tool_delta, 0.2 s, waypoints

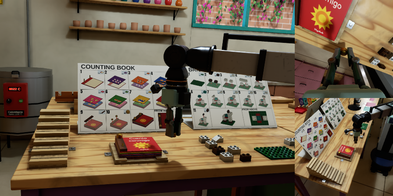R 92 249 843, 0 100 0, 74 0 67, 19. Camera 1202, 1 17 98, 100 -5 0

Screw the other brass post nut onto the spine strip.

R540446499500500481490
